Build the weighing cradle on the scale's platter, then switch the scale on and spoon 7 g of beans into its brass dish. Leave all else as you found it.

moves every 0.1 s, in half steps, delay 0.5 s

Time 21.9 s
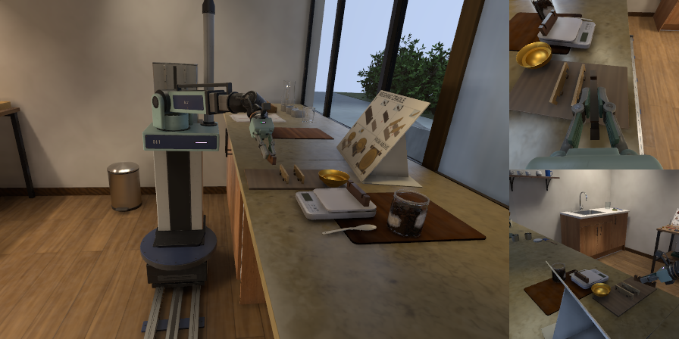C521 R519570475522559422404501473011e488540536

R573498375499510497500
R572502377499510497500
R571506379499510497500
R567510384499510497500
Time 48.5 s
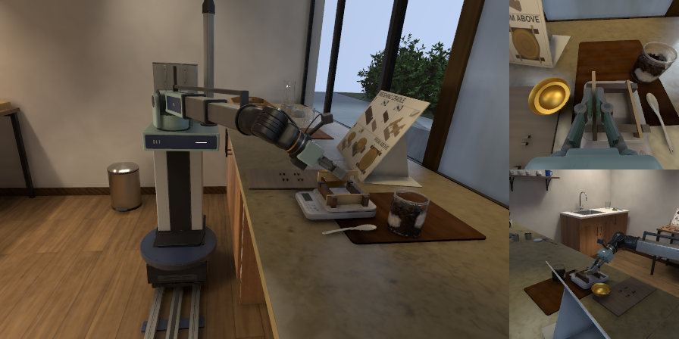C521 R560567431584553510512499401005e500539447

R500524500
R502526501
R502524501
R502524501
R500520500
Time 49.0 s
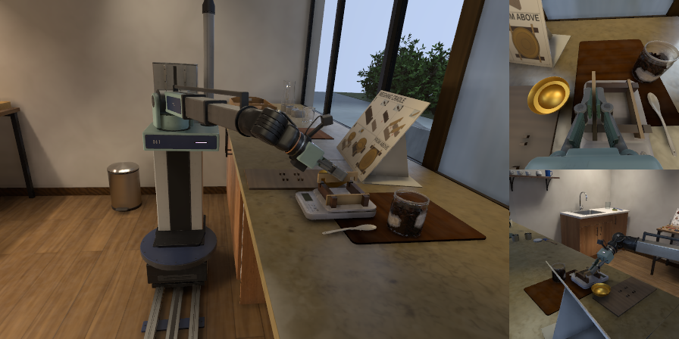C521 R560569431585552511513499401005e500541446

R501516498
R500510500
R500506500
hold
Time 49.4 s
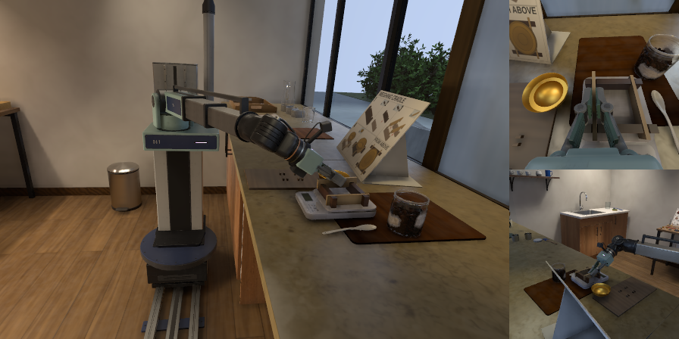C521 R561573431585552511513499401005e500545446

hold
R500502500500500500514
hold
hold
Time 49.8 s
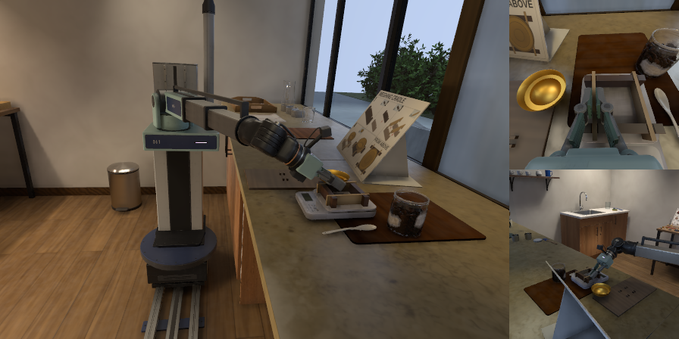C521 R561575431585552511513499401005e500546446

R500500500
R500496500
R500490500
R499476502
R501462503502502501500
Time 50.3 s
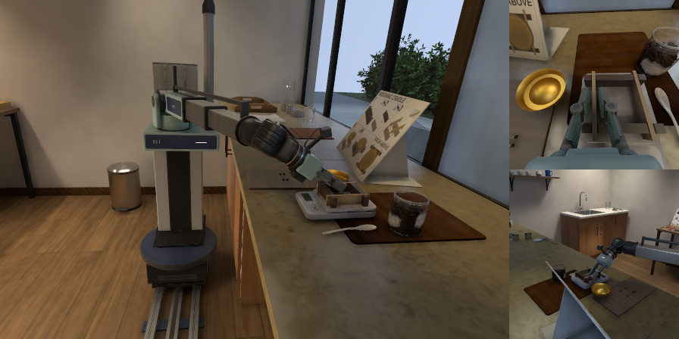C521 R561576431584552511513499401020e500547446

R502448510506506501500
R504442520513510502500
R505448531519514503500
R506464541525520503500
